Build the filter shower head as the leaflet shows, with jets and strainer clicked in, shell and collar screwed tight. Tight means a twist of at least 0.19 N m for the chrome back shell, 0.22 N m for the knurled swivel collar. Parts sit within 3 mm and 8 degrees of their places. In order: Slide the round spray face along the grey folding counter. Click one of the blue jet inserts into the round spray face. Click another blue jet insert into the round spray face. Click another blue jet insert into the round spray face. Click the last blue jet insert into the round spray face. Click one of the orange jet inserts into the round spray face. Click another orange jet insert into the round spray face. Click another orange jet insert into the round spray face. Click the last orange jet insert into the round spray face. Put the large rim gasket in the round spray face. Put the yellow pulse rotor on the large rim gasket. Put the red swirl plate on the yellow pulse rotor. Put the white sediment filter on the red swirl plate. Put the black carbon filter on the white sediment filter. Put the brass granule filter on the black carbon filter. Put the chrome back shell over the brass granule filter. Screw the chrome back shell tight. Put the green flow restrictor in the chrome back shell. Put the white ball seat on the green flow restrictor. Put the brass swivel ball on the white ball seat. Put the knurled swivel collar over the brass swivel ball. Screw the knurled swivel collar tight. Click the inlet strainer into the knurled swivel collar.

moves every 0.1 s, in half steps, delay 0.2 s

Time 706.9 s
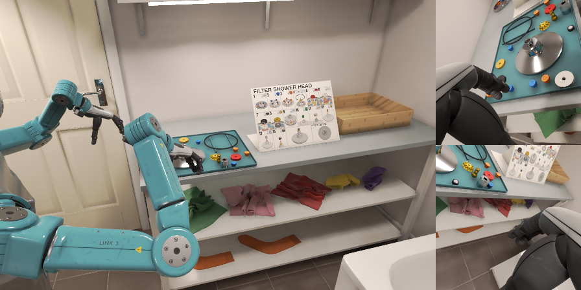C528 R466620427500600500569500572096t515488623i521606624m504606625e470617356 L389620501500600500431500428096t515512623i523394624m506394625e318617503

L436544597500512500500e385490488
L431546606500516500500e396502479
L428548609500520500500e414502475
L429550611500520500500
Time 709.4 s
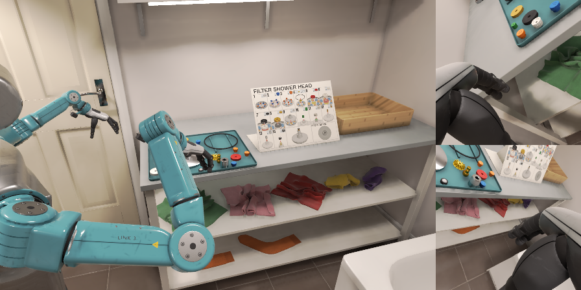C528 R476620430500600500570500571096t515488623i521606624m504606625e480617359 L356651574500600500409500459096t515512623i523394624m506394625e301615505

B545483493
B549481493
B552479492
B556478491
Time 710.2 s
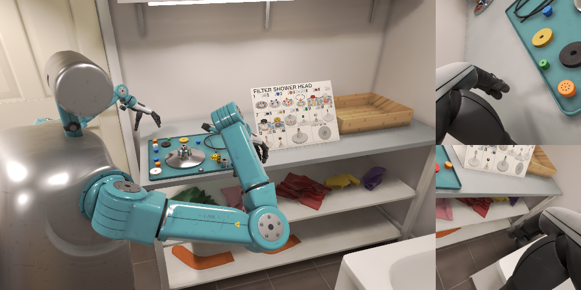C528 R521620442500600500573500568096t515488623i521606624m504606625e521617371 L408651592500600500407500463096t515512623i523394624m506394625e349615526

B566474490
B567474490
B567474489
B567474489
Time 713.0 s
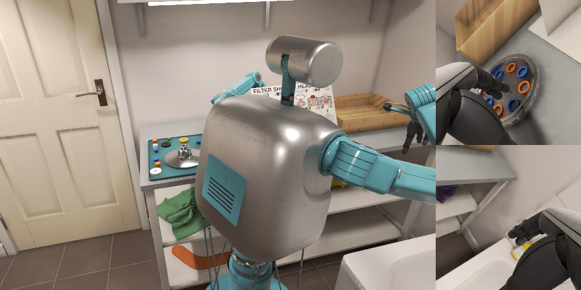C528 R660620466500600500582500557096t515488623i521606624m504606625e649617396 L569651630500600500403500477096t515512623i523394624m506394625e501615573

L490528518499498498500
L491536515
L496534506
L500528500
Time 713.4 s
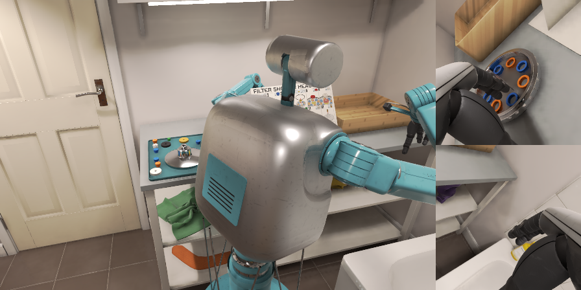C528 R660620466500600500582500557096t515488623i521606624m504606625e649617396 L568655632500600500403500476096t515512623i523394624m506394625e502616573

L500522500
L500514500
L498508501t500498501i501506501m500503500
L484502503t500496501i501508501m500505500
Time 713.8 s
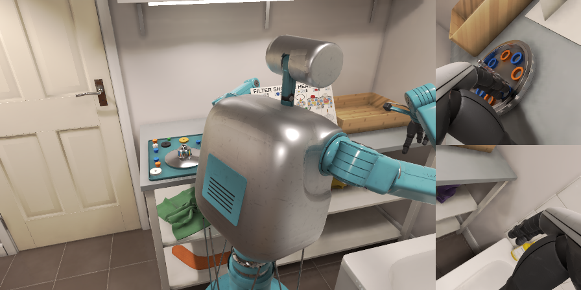C528 R660620466500600500582500557096t515488623i521606624m504606625e649617396 L567660633500600500403500476096t515512623i523394624m506394625e502618572

L468500506t500495501i500507501m500505500
L455500507500502500500t500494501i500501501m500505500
L453498508t500495500m500505500
L453498508500502500500t500496500m500501500
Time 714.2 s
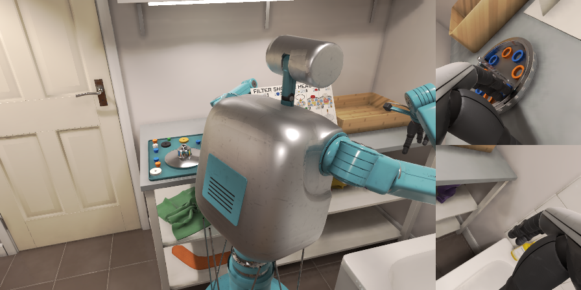C528 R660620466500600500582500557096t515488623i521606624m504606625e649617396 L563661633500600500403500476094t515508624i524400625m506398625e500618572

L452498506501502502500
L453500503499504503500i500499499
L451500504498504501500t500499499i500499500m500501500
L453500503t500496500
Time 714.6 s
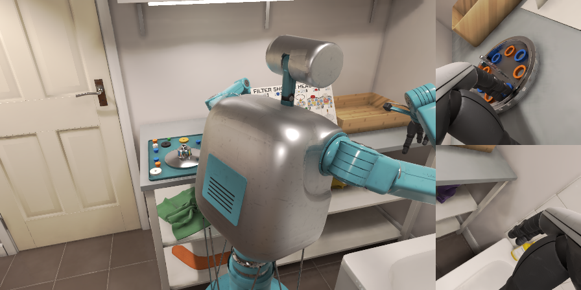C528 R660620466500600500582500557096t515488623i521606624m504606625e649617396 L553660635500600500402500478090t516503625i524398626m506397625e494617572

L451500504500502500500t500495500
L452500502t499495500m500502501
L452502500500502500500t499495500i499500500
L452502500t500495500m500502501
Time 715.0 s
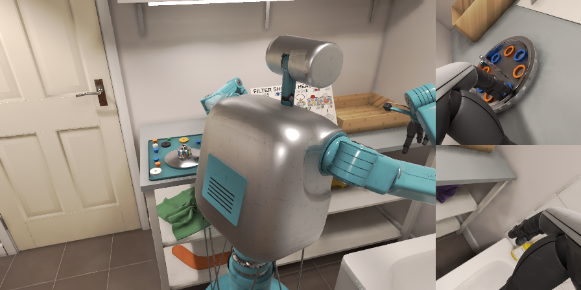C528 R660620466500600500582500557096t515488623i521606624m504606625e649617396 L543660636500600500402500480087t516499624i524397625m507396625e489615571

L453502499499502503500t500494500m500501500
L453502499499502503500t500494500
L459502497500502500500t500493500
L473502499t500492500i501501500
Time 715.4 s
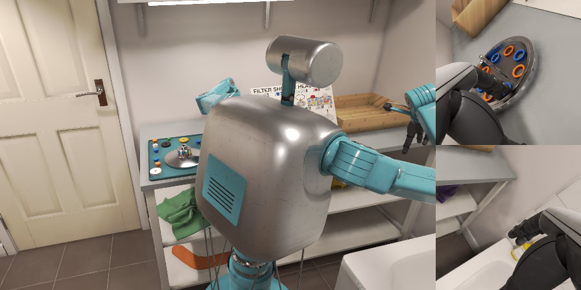C528 R660620466500600500582500557096t515488623i521606624m504606625e649617396 L535660636500600500402500482083t515494624i523396625m507395625e483613569

Lt500492500
Lt500493500i501500500
Lt500493500
Lt500494500
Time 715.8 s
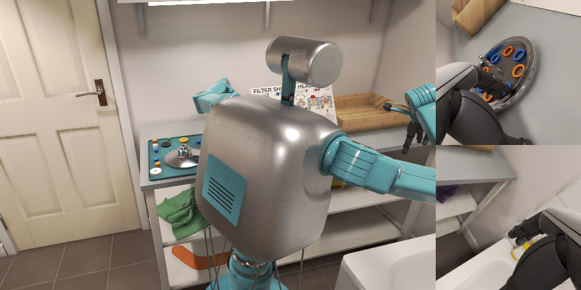C528 R660620466500600500582500557096t515488623i521606624m504606625e649617396 L529661635501600500402501483075t515485625i524396625m507394625e479611568

hold
Lt500497500
Lt500498500
hold
L497502499
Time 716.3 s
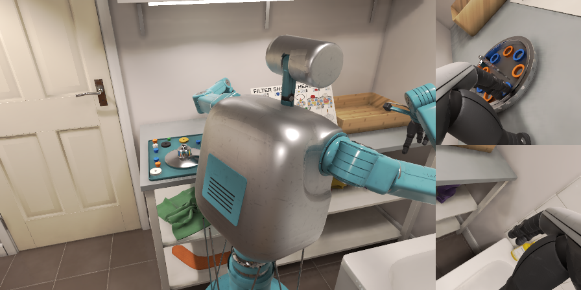C528 R660620466500600500582500557096t515488623i521606624m504606625e649617396 L529661635500600500402500483066t516476625i524395625m507395625e479611568

hold
Lt500499500
Lt500503500i499502501
Lt500499499i499504501m499504501
Lt500494498i499507502m499507501
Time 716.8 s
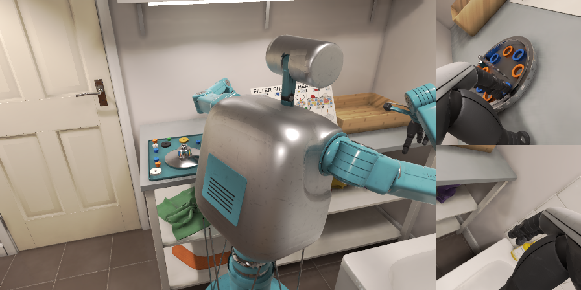C528 R660620466500600500582500557096t515488623i521606624m504606625e649617396 L529661635500600500402501483066t516476625i524395625m507394625e479611568

Lt501489497i500507502m500509501
Li500505501m500506501
Li500503501m500504501
Lt500497500i500503500m500504500
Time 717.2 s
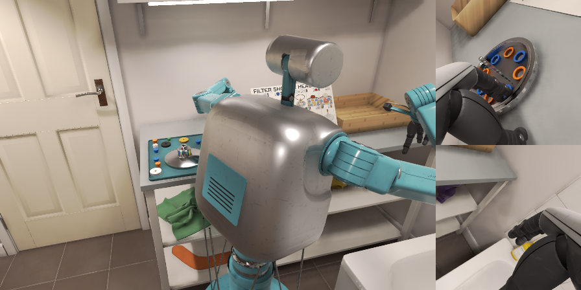C528 R660620466500600500582500557096t515488623i521606624m504606625e649617396 L529661635501600500402501482052t516469622i523402627m507401626e479611568

hold
Lt500498500i500502500
Lt500498500i500501499m500502500
Li500500499m500502500
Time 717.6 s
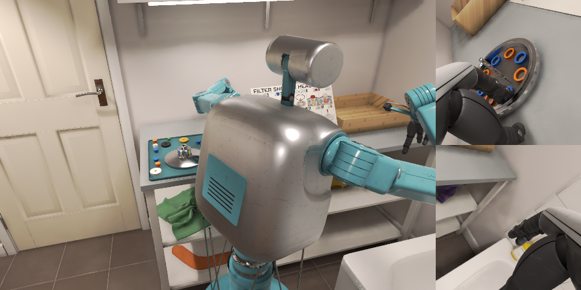C528 R660620466500600500582500557096t515488623i521606624m504606625e649617396 L529661635501600500402501482044t516465622i523407628m507405626e479611568

Lt500498500i501500499
Li501500499m500502500
Li500500499
Lt500499500i500500499m500502500
Li500499498
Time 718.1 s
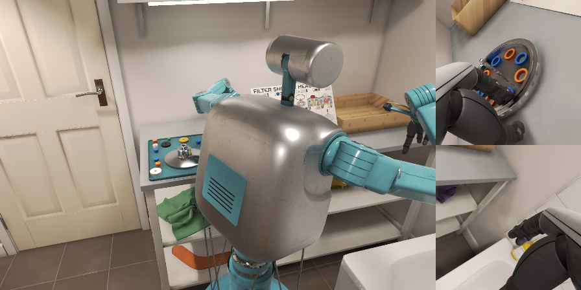C528 R660620466500600500582500557096t515488623i521606624m504606625e649617396 L529661635500600500402500482039t516463622i523410628m507407626e479611568

Lt500499500
Lt500499500i500500498m500501500
Lt500497500i500501499m500502500
Lt500497499i500502499m500503499
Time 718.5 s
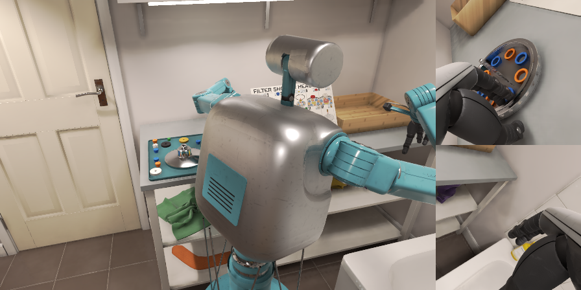C528 R660620466500600500582500557096t515488623i521606624m504606625e649617396 L529661635500600500402500482037t516462622i523410627m507409626e479611568

L500500500t500497499i500503499
Lt500497499i500503500m500504500
Li500503500
Lt500498500m500503500
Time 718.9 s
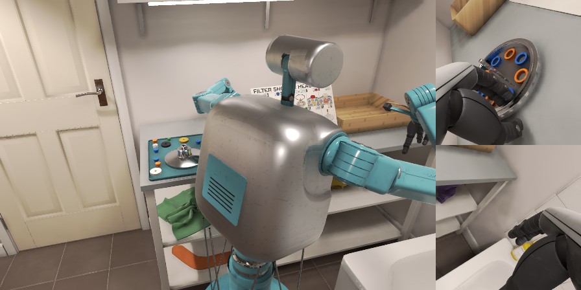C528 R660620466500600500582500557096t515488623i521606624m504606625e649617396 L529661635500600500402500482034t517459621i523411626m507410625e479611568

Lt500498500i500503500m500503500
Lm500503500
Lt500498500i500503500m500504500
Lt500498500i500503500 B497501500
Lt500498500i500503500 B491504500
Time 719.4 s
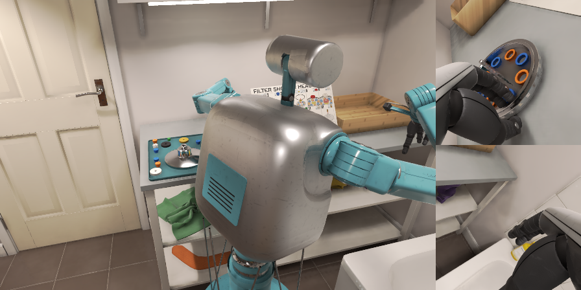C528 R660620466500600500582500557096t515488623i521606624m504606625e649617396 L529661635500600500402500482027t517456621i523415626m507413625e479611568

Lt500498499i500503499m500503499 B484507500
Lt499498499m500504499 B477509500
Lt499498500i500503500 B470512500
Lt500498500i500503500m500503500 B464515501
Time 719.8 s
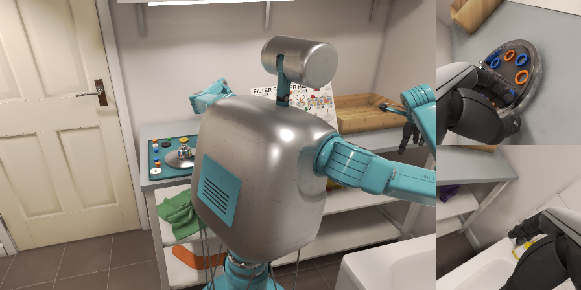C528 R655620465500600500582500557096t515488623i521606624m504606625e645617395 L524661634500600500402500482022t517453620i523417625m507416625e475611567

Lt500498500 B458517501
Lt500498500i500504500m499503500 B453519500
Lt500498500m499503500 B448522500
Lt500498500i500504500m500503500 B444523501
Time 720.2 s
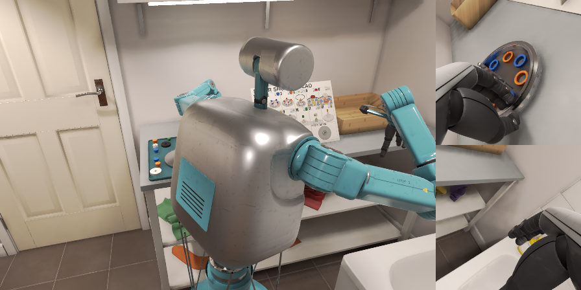C528 R637620461500600500582500557096t515488623i521606624m504606625e629617392 L506661630500600500402500482018t516451620i523418625m507418625e459611564

Lt500498500m500503500 B441524501
Lt500498500i500504500m500503500 B439525500
Lt500498499m500504499 B437526500
Lt500498499i500504499 B436527501
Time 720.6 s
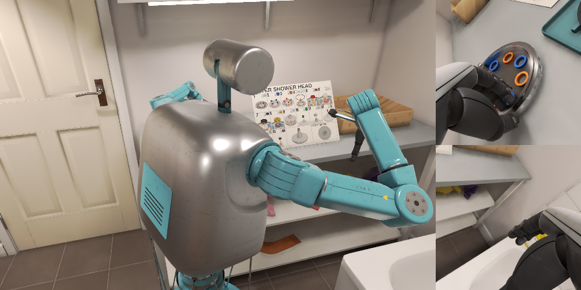C528 R610620456500600500582500557096t515488623i521606624m504606625e603617386 L478661624500600500402500482014t517449620i523420625m506420625e432611558

Lt500497499i500505499m500504499 B436527501
Lt500498500 B437526500
B438525500
Lt500498500i500503500m500503500 B440524501
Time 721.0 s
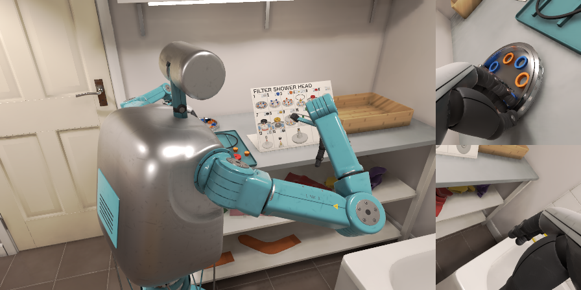C528 R583620450500600500582500557096t515488623i521606624m504606625e573617380 L451661619500600500402500482009t517447619i523423625m506422624e402611551

Li500503500 B443523501
B447522500
Lt500499501i500503500m500502500 B451521500
B456518500
